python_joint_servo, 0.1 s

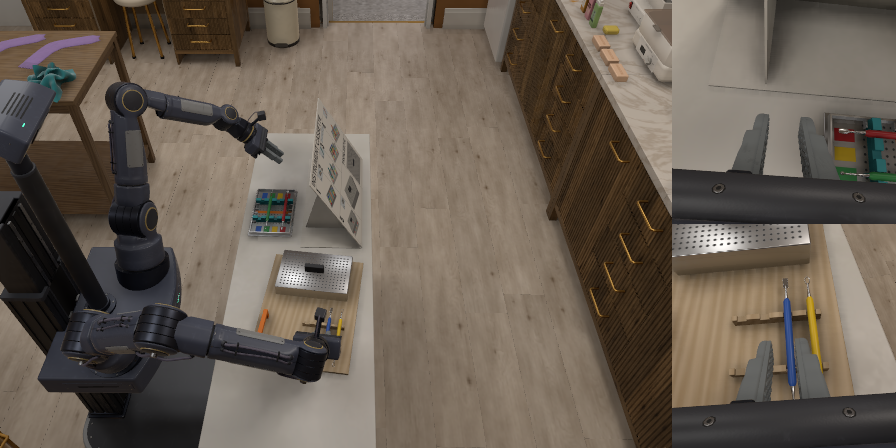R joints 7 48 -2 58 29 75 79, 627 -164 91, 8 71 -69, 99 -12 0, 18. L joints 78 12 37 100 27 28 107, 461 516 107, 71 -1 -71, -1 -100 0, 25. Torso joints 430. Base. Camera 688 -910 1306, -2 68 -73, 100 1 -1
right.servo_j([0.121, 0.838, -0.043, 1.007, 0.507, 1.311, 1.387])
right.gripper.move(0.018)
left.servo_j([1.366, 0.205, 0.644, 1.752, 0.470, 0.495, 1.866])
left.gripper.move(0.025)
torso.move(0.430)
base.move(0.000, 0.000, 0.000)

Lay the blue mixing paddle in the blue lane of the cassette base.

right.servo_j([0.140, 0.853, -0.045, 0.980, 0.508, 1.328, 1.377])
